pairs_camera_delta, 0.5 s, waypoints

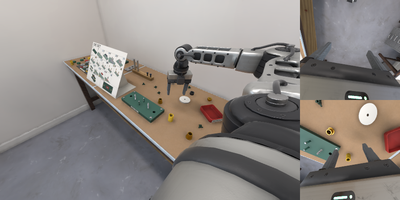R 143 -42 612, 0 76 65, 100 0 0, 74. L -424 52 130, 0 76 65, -70 46 -55, 110. Base. Head -46 40. Camera 1267, 0 -76 -64

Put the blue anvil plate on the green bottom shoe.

R: position x=+185 y=+9 z=-4 rotation rx=-0.3 ry=-14.4 rz=-12.2 | L: position x=+0 y=+0 z=+0 rotation rx=+0.0 ry=+0.0 rz=+0.1 | base forward=+0 left=+0 turn_left=+0.0 | head pan=+0.1 tilt=+0.0
